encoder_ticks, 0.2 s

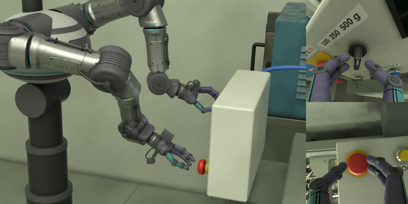R joints 84 -12 34 83 24 71 -127, 402 10 887, 87 0 -50, 0 100 0, 26, tips 0 -19 96, 8 18 97, -8 19 98. L joints 117 -13 6 111 38 65 38, 434 177 1003, 87 35 -36, 0 -71 -71, 20, tips 0 17 96, 8 -15 97, -8 -15 97. Torso joints 418. Camera 685 -1153 1445, -29 90 -31, 95 31 2
3002,1909,2437,2996,2321,2857,601,26,0,-19,96,8,18,97,-8,19,98,3380,1896,2118,3308,2481,2782,2475,20,0,17,96,8,-15,97,-8,-15,97,418

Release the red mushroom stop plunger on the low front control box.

3000,1909,2438,2998,2321,2861,602,34,0,-23,96,8,22,97,-8,23,97,3368,1912,2121,3288,2473,2780,2460,11,0,12,96,8,-9,97,-8,-9,97,418
